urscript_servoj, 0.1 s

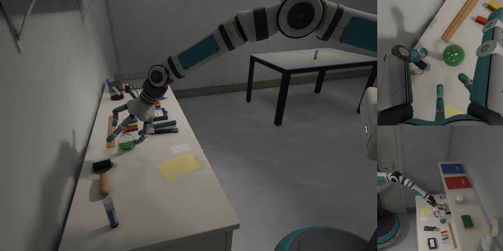R joints -18 65 54 12 26 162, 860 293 902, 51 27 -82, -72 -38 -58, 89, tips 0 -53 146, 112 -36 130, 31 43 146, -31 42 147, -111 -36 131. Torso joints 695. Camera 284 778 1309, 47 -74 -48, -85 -52 -3
servoj([-0.3223, 1.1368, 0.9509, 0.2117, 0.4536, 2.8192])
rq_move(111)
set_thumb([0.000, -0.053, 0.146])
set_index([0.112, -0.036, 0.130])
set_middle([0.031, 0.043, 0.146])
set_ring([-0.031, 0.042, 0.147])
set_little([-0.111, -0.036, 0.131])
set_torso([0.695])

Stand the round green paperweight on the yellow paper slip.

servoj([-0.2849, 1.1580, 0.9129, 0.2382, 0.4761, 2.7743])
rq_move(110)
set_index([0.114, -0.037, 0.128])
set_ring([-0.030, 0.042, 0.147])
set_little([-0.113, -0.037, 0.129])
